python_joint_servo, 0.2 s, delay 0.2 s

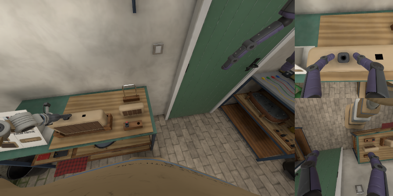R joints 163 22 -130 99 -84 63 55, 312 -263 1446, 0 0 -100, 0 100 0, 126, tips 0 -74 146, 0 74 147. L joints -13 43 23 93 -52 -37 152, 373 562 1001, 55 12 -83, 21 -98 -1, 48, tips 0 32 146, 0 -32 146. Torso joints 725. Base. Head 2 52. Camera 88 5 1588, 61 2 -79, 3 -100 0
right.servo_j([2.846, 0.392, -2.270, 1.731, -1.460, 1.092, 0.963])
right.gripper.move(0.126)
right.move_thumb(0.000, -0.074, 0.146)
right.move_index(0.000, 0.074, 0.147)
left.servo_j([-0.228, 0.754, 0.408, 1.623, -0.916, -0.652, 2.651])
left.gripper.move(0.048)
left.move_thumb(0.000, 0.032, 0.146)
left.move_index(0.000, -0.032, 0.146)
torso.move(0.725)
base.move(0.000, 0.000, 0.000)
head.move(0.034, 0.908)

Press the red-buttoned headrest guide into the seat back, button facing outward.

left.servo_j([-0.218, 0.799, 0.469, 1.705, -1.071, -0.674, 2.797])
head.move(0.031, 0.906)
